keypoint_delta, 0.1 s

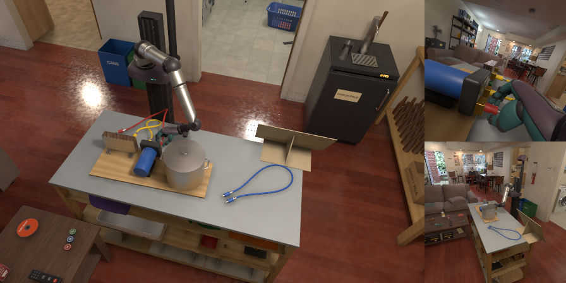R -253 1261 1097, -49 82 -30, -87 -43 24, 20, tips 14 28 124, 24 62 126, 7 63 126, -10 43 56, -22 42 51. Base. Camera 1325, 3 75 66, 100 -4 0

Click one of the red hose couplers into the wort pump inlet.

R503497503514507497484492505t500491499i500511499m499509499r500499504l500498504
